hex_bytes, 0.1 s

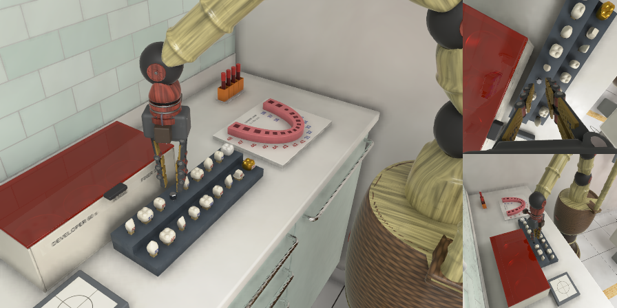R -131 603 753, 0 100 0, 100 0 -9, 27. Camera 710, 0 58 82, 100 0 0

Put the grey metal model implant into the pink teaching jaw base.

8117F684C800800800CC0
